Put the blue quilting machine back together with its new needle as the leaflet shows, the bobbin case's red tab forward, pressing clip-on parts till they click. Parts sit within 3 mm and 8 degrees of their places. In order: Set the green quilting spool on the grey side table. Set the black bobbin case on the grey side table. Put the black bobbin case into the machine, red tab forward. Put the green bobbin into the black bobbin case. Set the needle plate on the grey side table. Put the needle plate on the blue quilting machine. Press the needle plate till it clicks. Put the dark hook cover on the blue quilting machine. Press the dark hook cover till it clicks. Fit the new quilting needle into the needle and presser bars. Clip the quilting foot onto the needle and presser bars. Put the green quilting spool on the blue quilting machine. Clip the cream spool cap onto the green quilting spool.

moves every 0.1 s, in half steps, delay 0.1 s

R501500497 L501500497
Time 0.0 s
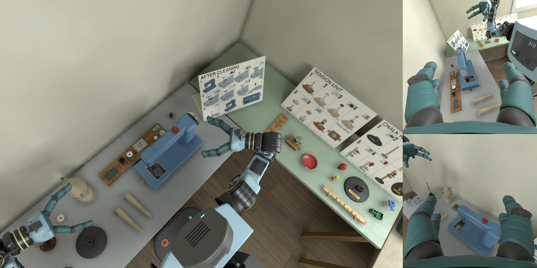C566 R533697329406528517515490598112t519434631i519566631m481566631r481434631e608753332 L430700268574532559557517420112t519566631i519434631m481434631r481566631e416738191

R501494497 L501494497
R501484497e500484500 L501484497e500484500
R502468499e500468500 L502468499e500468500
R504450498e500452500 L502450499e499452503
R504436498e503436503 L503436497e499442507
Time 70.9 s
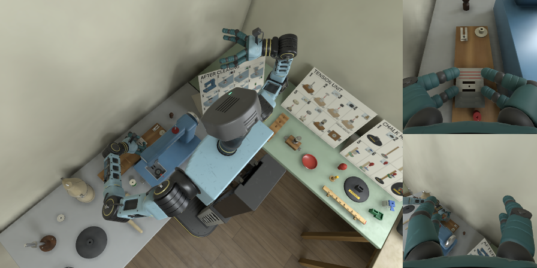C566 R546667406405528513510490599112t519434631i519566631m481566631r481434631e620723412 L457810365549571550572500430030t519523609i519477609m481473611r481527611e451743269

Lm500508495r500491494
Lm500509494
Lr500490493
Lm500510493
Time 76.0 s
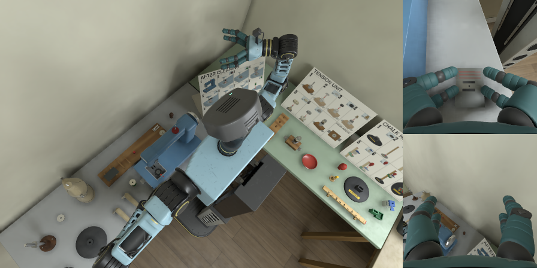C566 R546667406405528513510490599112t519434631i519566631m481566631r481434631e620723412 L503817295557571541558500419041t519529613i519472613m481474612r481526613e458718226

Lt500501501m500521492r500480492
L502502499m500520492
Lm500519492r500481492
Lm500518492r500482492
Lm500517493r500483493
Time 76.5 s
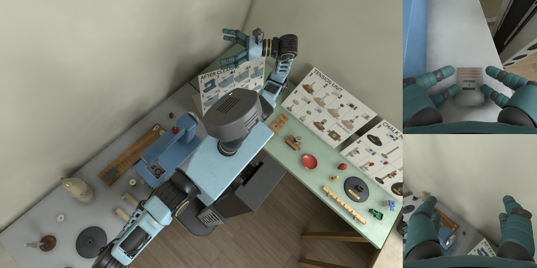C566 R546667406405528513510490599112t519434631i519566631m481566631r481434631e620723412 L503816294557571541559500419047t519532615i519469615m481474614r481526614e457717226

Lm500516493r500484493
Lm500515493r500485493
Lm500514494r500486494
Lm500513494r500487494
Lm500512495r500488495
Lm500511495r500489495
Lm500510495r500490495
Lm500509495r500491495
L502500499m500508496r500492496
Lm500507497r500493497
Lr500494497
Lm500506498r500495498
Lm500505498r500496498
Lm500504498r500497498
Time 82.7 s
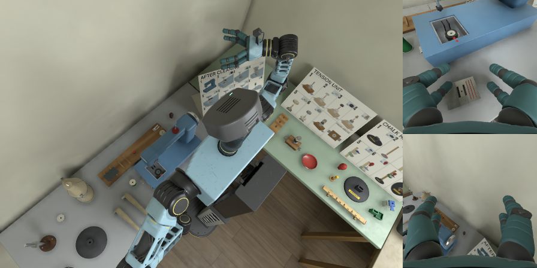C566 R546667405405528513510490599112t519434631i519566631m481566631r481434631e620723412 L502809298471560574593499536064t519540624i519460624m481460624r481540624e476727218

L485506480503460503500
L487504484503466503500
hold
L497502493501488502500
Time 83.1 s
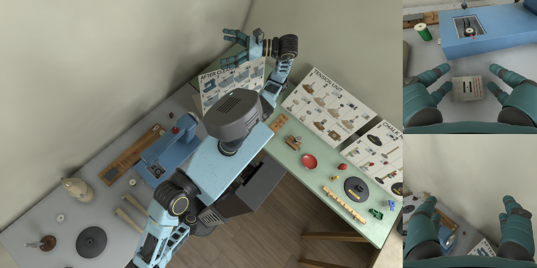C566 R546667405405528513510490599112t519434631i519566631m481566631r481434631e620723412 L499810295455558568583500556064t519540624i519460624m481460624r481540624e481730218

hold
hold
L500500500
hold
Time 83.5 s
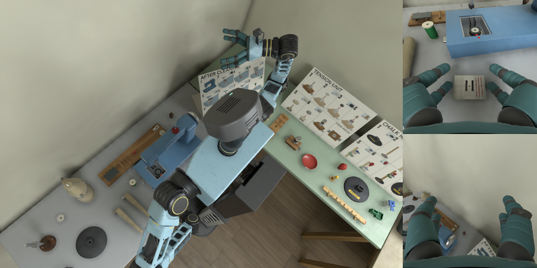C566 R546667405405528513510490599112t519434631i519566631m481566631r481434631e620723412 L499810294452558566581500558064t519540624i519460624m481460624r481540624e482730218

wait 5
L497514499502500499500
L497526499
L497530499
L498524501
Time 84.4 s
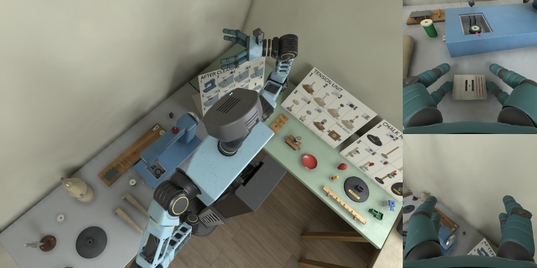C566 R546667405405528513510490599112t519434631i519566631m481566631r481434631e620723412 L499813294452557567581500558064t519540624i519460624m481460624r481540624e483731218

L500514500
hold
L500504500500500500500
hold
hold
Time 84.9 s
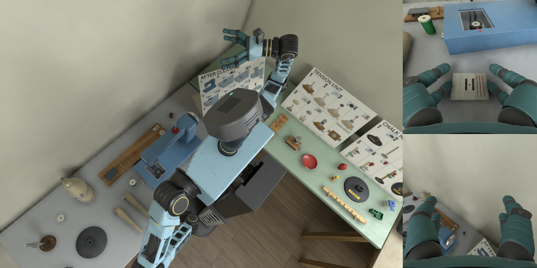C566 R546667406405528513510490599112t519434631i519566631m481566631r481434631e620723412 L499815294452557567581500558064t519540624i519460624m481460624r481540623e484732219

hold
L499506498t500494493i500507493m500507493r500494493
L499510498
L499510498t500494493i500506493m500507493r500493493
Lt500494494i500506494m500499502r500502502
Lt500499499i500501499m500503499r500497499
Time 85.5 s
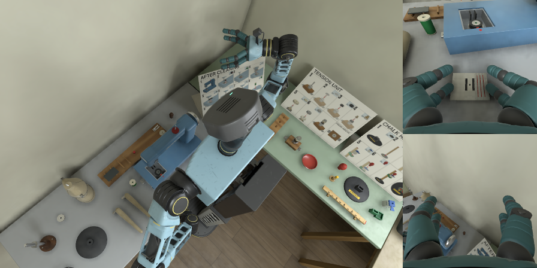C566 R546667406405528513510490599112t519434631i519566631m481566631r481434631e620723412 L499815294452557567581500558052t519534617i519466618m481464618r481535618e484733219

Lt500496499i500506498m500508497r500492497
Lt500494499i500509498m500514494r500487494
Lt500493498i500511497m500515495r500486495
L499500498t500495498m500514495r500486495
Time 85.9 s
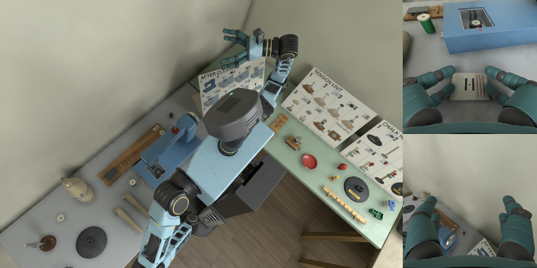C566 R546667406405528513510490599112t519434631i519566631m481566631r481434631e620723412 L499815295452557567581500558041t519529615i519472615m481466617r481534617e484733219

L499492498t500498499i500504499
L499476498i500501500
L499456498t500504500i500492500m500506495r500494495
L500452500i500492500m500507494r500493494
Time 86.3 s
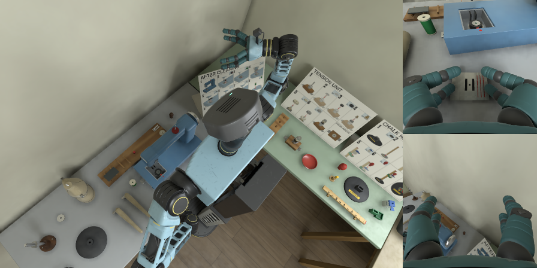C566 R546667405405528513510490599112t519434631i519566631m481566631r481434631e620723412 L499814294452557567581500558029t519524613i519479613m481466617r481534617e483731218

L500466500t500504500m500508493r500492494
Lm500509493r500491493
L500494500m500510492r500490492
Lm500511491r500489491
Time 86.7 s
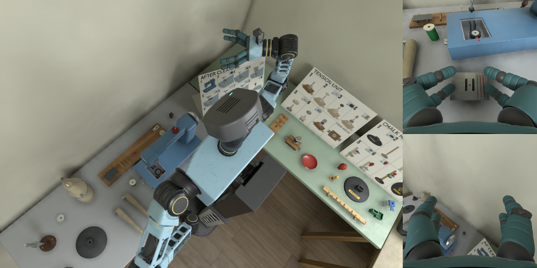C566 R546667405405528513510490599112t519434631i519566631m481566631r481434631e620723412 L499808294453557567581500558041t519528613i519472613m481466617r481534617e481729217

Lm500512490r500488490
L500498500m500513489r500488489
L497490508500498500500m500513488r500487488
L492478516500496500500m500514486r500486487
L486464529500494500500m500515485r500485486
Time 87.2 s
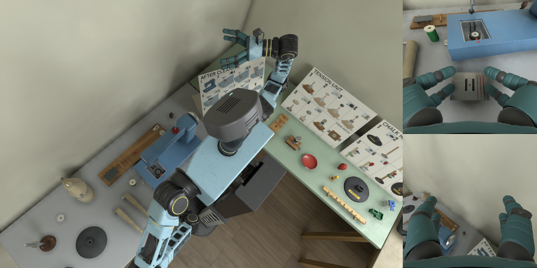C566 R546667405405528513510490599112t519434631i519566631m481566631r481434631e620723412 L499808295452557567581500559042t519529613i519471613m481466617r481534617e481729217

L478454541500492500500r500485485
L472452553501490502500
L464454560501490502500
L461462568501490502500
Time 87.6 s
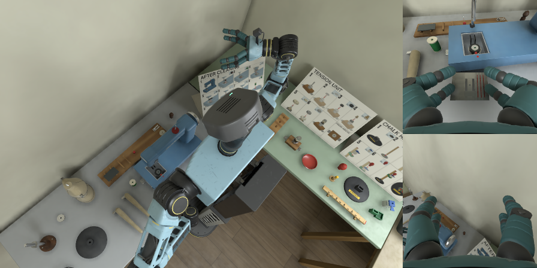C566 R546667405405528513510490599112t519434631i519566631m481566631r481434631e620723412 L495801301449557564578500562042t519529613i519471613m481466617r481534617e481728217

L458472571502490499500
L455482575502490499500e505540524
L452492573500490500500m500516485
L451502572500492500500r500484485
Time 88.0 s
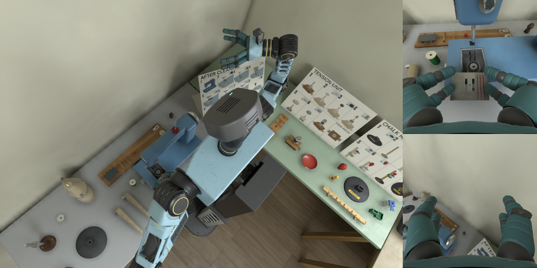C566 R546667405405528513510490599112t519434631i519566631m481566631r481434631e620723412 L487796314445557561574500567042t519529613i519471613m481466617r481534617e482735221

L452510569500492500500
L458516560
L461520553500494500500
L469520541499494498500
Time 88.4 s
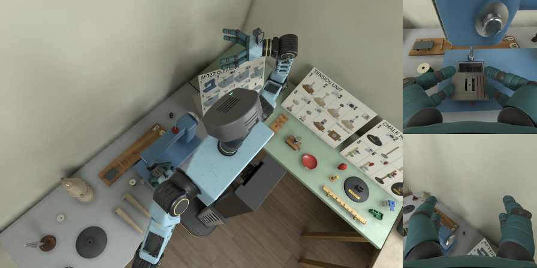C566 R546667406405528513510490599112t519434631i519566631m481566631r481434631e620723412 L480799325442557559571500570042t519529613i519471613m481466617r481534617e484742226

L473520530499494498500
L483512518
L490508508
hold
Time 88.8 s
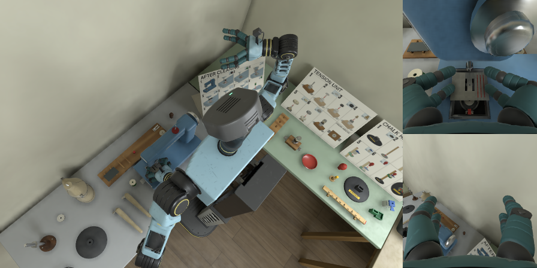C566 R546667406405528513510490599112t519434631i519566631m481566631r481434631e620723412 L477801329441557557569500572042t519529613i519471613m481466617r481534617e485746229

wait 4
Lm500517485r500483485
hold
hold
L492500507
L483502516
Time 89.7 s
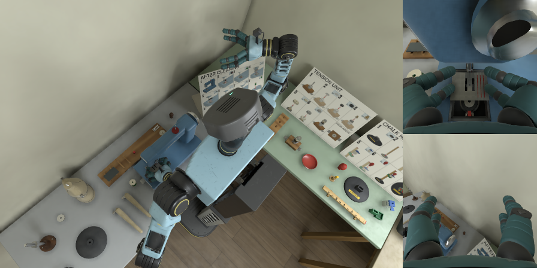C566 R546667406405528513510490599112t519434631i519566631m481566631r481434631e620723412 L476801329441558557570500572042t519529613i519471613m481466617r481534617e485746229

L483506516
L489510509
hold
hold
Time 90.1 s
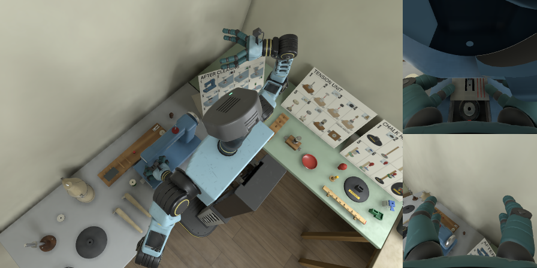C566 R546667406405528513510490599112t519434631i519566631m481566631r481434631e620723412 L474803331441558557569500572042t519529613i519471613m481466617r481534617e484747231

hold
Lt500507506i500490508m500510497r500490497
Lt500510509i500490509m500509499r500491499
Lm500509500r500491500
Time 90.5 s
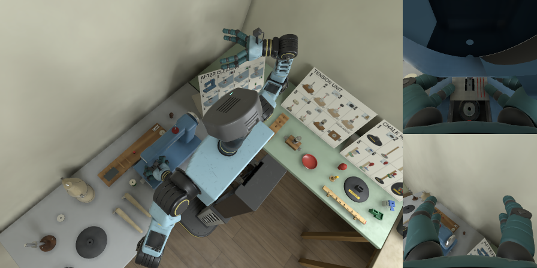C566 R546667406405528513510490599112t519434631i519566631m481566631r481434631e620723412 L474803331441558557570500572049t519532616i519467617m481466617r481534617e484747231

Lm500508501r500492501
Lm500507502r500493502
Lm500506502r500494502
L498502501501500502500r500495502
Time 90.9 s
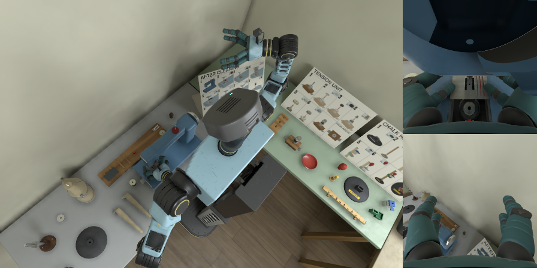C566 R546667405405528513510490599112t519434631i519566631m481566631r481434631e620723412 L474803331441558557570500572062t519539622i519461622m481466620r481533620e484747231

Lm500504501r500497502
Lm500504501r500498501
Lm500503501r500499501
Lm500502501r500500501
Lm500501501r500501502
Lm500500501r500503502
Lm500499501r500504502
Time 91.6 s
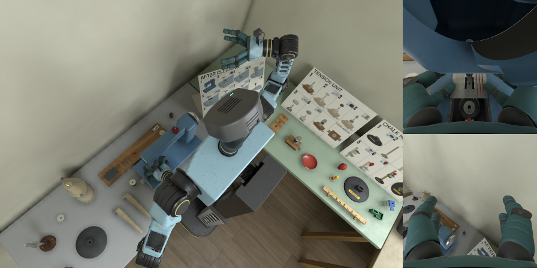C566 R546667405405528513510490599112t519434631i519566631m481566631r481434631e620723412 L475802331441557557570500572062t519539622i519461622m481466622r481533622e484747231

L494504502m500498501r500505502
Lm500497501r500506502
Lm500496501r500507502
Lm500495501r500508501
L496502502m500494501r500509501
Lr500510501
L498502501m500495501r500509501
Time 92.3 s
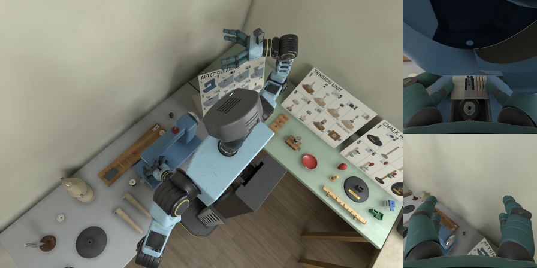C566 R546667405405528513510490599112t519434631i519566631m481566631r481434631e620723412 L474802331441557557570500572062t519539622i519461622m481463622r481537622e484747231

Lm500496500
Lr500505500
Lr500503500
Lr500502500
L501498497r500501500
L504488494r500500499
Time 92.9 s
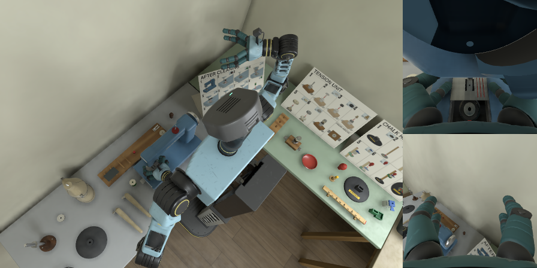C566 R546667406405528513510490599112t519434631i519566631m481566631r481434631e620723412 L474802331441557557570500572062t519539622i519461622m481459622r481543622e484747231

L508478493m500500499r500499500
Lm500502500r500497500
L505488496r500497500
Lm500502500r500497500
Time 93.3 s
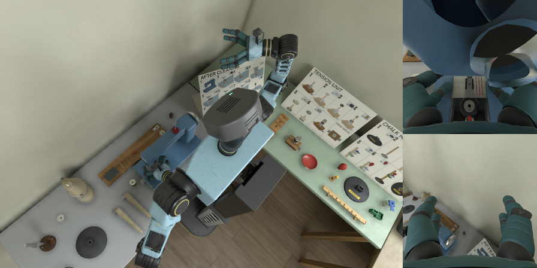C566 R546667406405528513510490599112t519434631i519566631m481566631r481434631e620723412 L475800330441557557570500572062t519539622i519461622m481460622r481541622e484746230

hold
hold
L497502499507500508500t500491492i500511490m500511490r500488490
L495502498515500516500t500487488i500513488m500513488r500486488
L493504499522500521500m500512489
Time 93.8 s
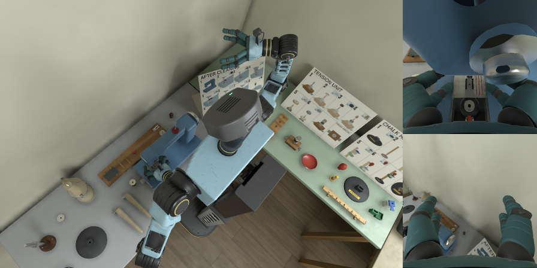C566 R546667406405528513510490599112t519434631i519566631m481566631r481434631e620723412 L475799330439554558569500572046t519531616i519469616m481469616r481531616e485746230

L494504500524500523500t500496496i500503497m500503497r500497497
L496502502518500517500t500495498i500508496m500508496r500492496
Lt500498498i500502498m500502498r500498498
hold
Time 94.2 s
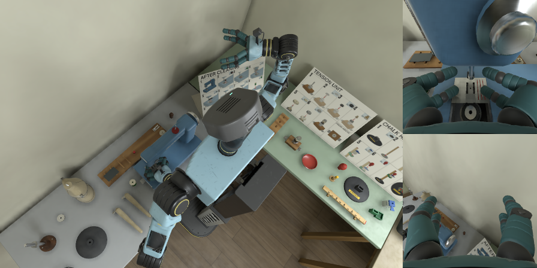C566 R546667406405528513510490599112t519434631i519566631m481566631r481434631e620723412 L474800331435542563569500572033t519525611i519475611m481475611r481524611e486747230

Lt500496497i500506496m500506496r500495496
Lt500501500i500500499m500500499r500501500
Lt500501500m500499500r500501500
Lt500502501i500497501
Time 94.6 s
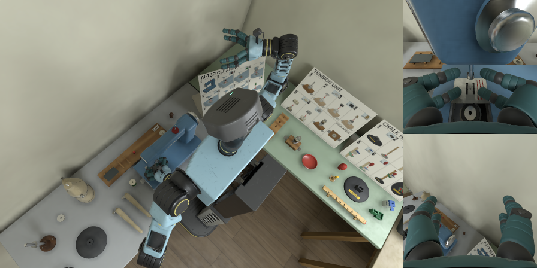C566 R546667406405528513510490599112t519434631i519566631m481566631r481434631e620723412 L474800331434541563569500572030t519524609i519478608m481478608r481523609e486747230

hold
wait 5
L494510502
L491520506
L491522506
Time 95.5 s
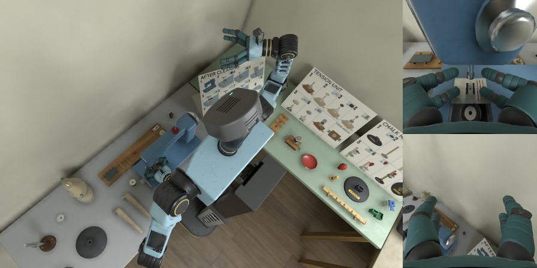C566 R546667406405528513510490599112t519434631i519566631m481566631r481434631e620723412 L473800331434541563569500572032t519524609i519476609m481476609r481524609e486747230

L494518502
L498512501
L499512498
L499510498
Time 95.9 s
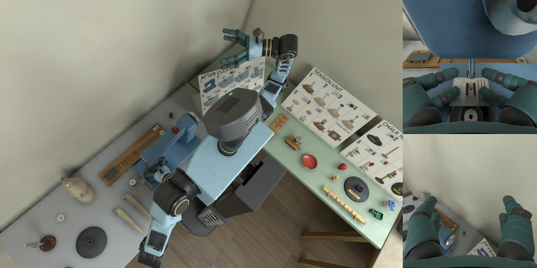C566 R546667406405528513510490599112t519434631i519566631m481566631r481434631e620723412 L473803332434540563569500572032t519524609i519476609m481476609r481524609e487748231

L499512498
L499514498
hold
hold
Lm500500501
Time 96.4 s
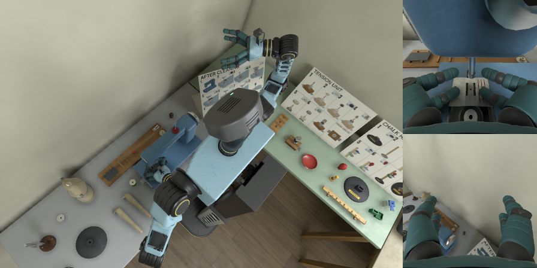C566 R546667405405528513510490599112t519434631i519566631m481566631r481434631e620723412 L473803332434540563569500572032t519524609i519476609m481476608r481524608e487748232

Lr500501501
hold
L499504498
L499492498m500501502r500501502
L506478493
L515462483
L518460480m500500499r500500499
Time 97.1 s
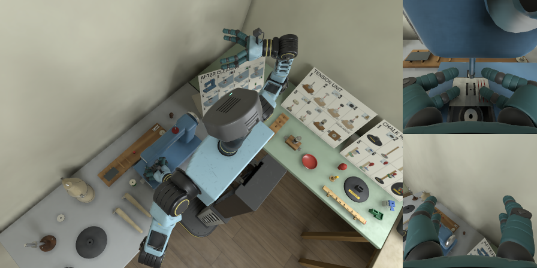C566 R546667406405528513510490599112t519434631i519566631m481566631r481434631e620723412 L473802332434541563569500572032t519524609i519476609m481476610r481525610e487747230

hold
L507488491
L503496497
hold
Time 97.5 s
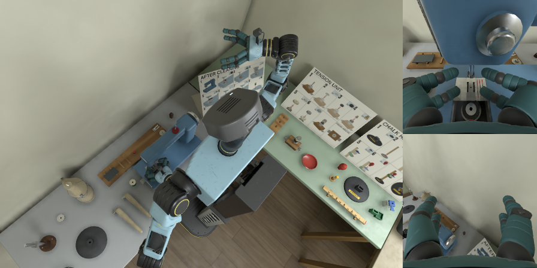C566 R546667405405528513510490599112t519434631i519566631m481566631r481434631e620723412 L475798329434541563569500572032t519524609i519476609m481476609r481524609e487745228

hold
hold
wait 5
Lt500504506i500496506m500495506r500504506
Lt500516516i500483517m500483517r500516517
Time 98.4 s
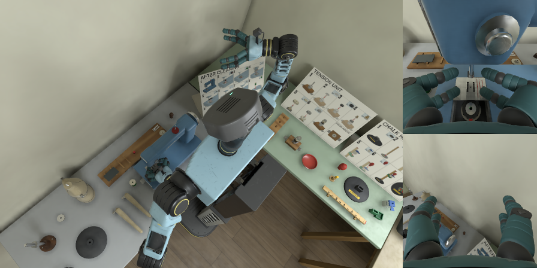C566 R546667406405528513510490599112t519434631i519566631m481566631r481434631e620723412 L475797329434541563569500572033t519525610i519475610m481476610r481525610e487745228

Lt500529521i500468522m500468522r500531522
Lt500533516i500463516m500464516r500536516
Lt500526507i500475508m500475508r500525508
Li500485501m500485501r500516501
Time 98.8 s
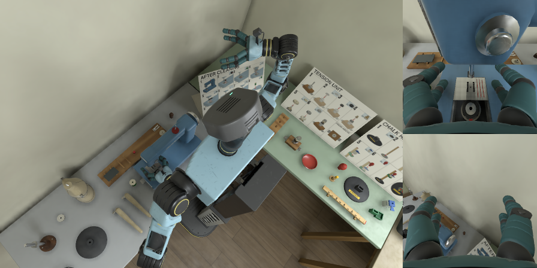C566 R546667406405528513510490599112t519434631i519566631m481566631r481434631e620723412 L475797329434541563569500572104t519560632i519440631m481441631r481559631e487745228

Lt500506500m500493500
hold
L500500496t500496500i500505500m500505500r500495500
L506496478501504502500t500488499i500512500m500512500r500487500
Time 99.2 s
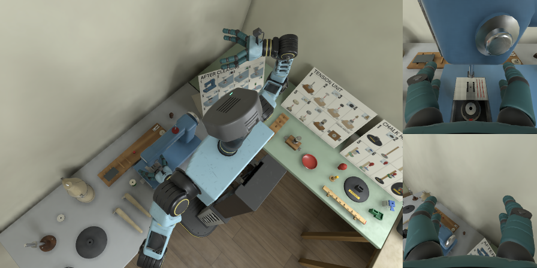C566 R546667406405528513510490599112t519434631i519566631m481566631r481434631e620723412 L475797329434541563569500572112t519565632i519435631m481435631r481565631e487745228

L511492452501508502500t500489499i500512500m500512500
L504488420503514501500t500490500i500511500m500511500r500488500e447430459
L490488396503516501500t500497501i500504501m500505501r500495501e424404456
L454492398499514498500t500485501i500522501m500522501r500478501
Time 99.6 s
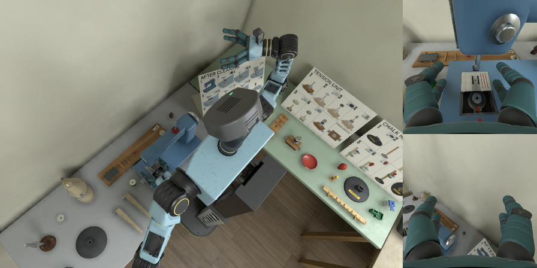C566 R546667406405528512510490599112t519434631i519566631m481566631r481434631e620723412 L476796322437540567573500569089t519553631i519448631m481447631r481552631e483741225

L419496412497508497500t500496500i500504500m500504500r500497500
L389500444491502495500t500498499i500501499m500501499
L372502472491496493500
L364504501488492492500
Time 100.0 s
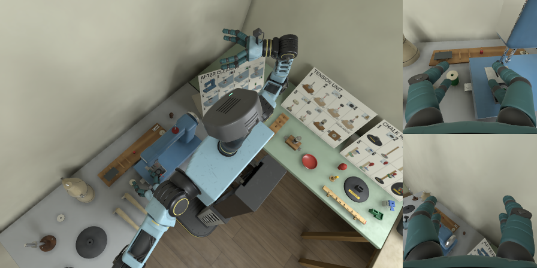C566 R546667405405528513510490599112t519434631i519566631m481566631r481434631e620723412 L462796308442544569576500565078t519548631i519454632m481454632r481547632e466721221

L363506519488488492500
L365512535490486491500
L371518544489484489500
L380528549489484489500
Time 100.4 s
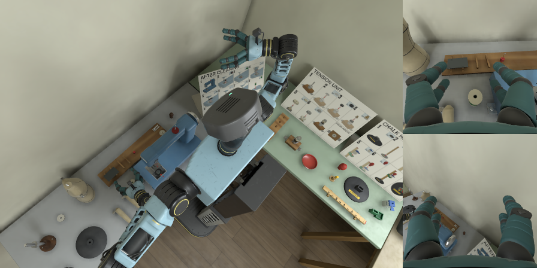C566 R546667406405528513510490599112t519434631i519566631m481566631r481434631e620723412 L443798311440549563572500569080t519548631i519452631m481452631r481548631e461717224

L391534551490484491500
L409536546493488492500
L429534538495490493500
L453524523
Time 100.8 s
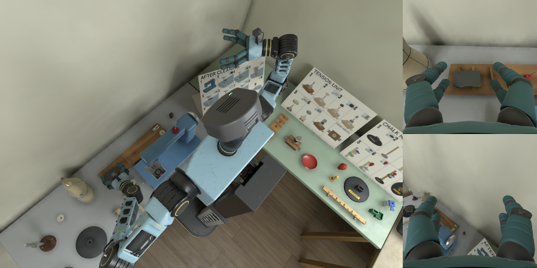C566 R546667406405528513510490599112t519434631i519566631m481566631r481434631e620723412 L424804320438556555566500575080t519548631i519452631m481452631r481548631e461727229

L477514512498496496500
hold
hold
hold
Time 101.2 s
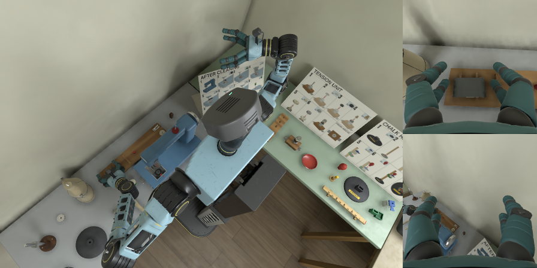C566 R546667406405528513510490599112t519434631i519566631m481566631r481434631e620723412 L421806321438557554565500576080t519548631i519452631m481452631r481548631e461729230

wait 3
L502498499
hold
hold
L503514497
L503526497498498501500
L505534496
